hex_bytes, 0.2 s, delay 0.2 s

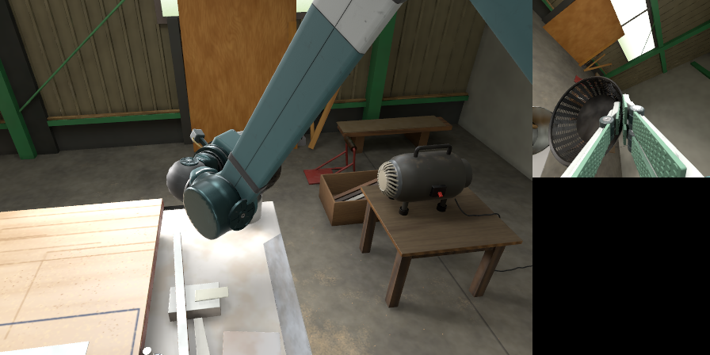R -18 455 878, 44 16 88, 48 -87 -8, 3. Camera 712, 0 55 84, 100 1 0

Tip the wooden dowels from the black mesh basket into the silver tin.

78F7E57068EF7DA8DCFF3
